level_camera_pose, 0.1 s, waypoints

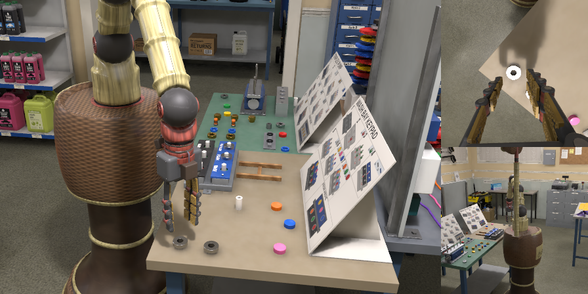R -81 600 856, 0 100 0, 77 0 64, 47. Base. Camera 1498, 1 43 90, 100 -2 0
R480650464500600500577500564047 B500500500

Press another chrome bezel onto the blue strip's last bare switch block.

R479654464500600500577500564047 B501500500
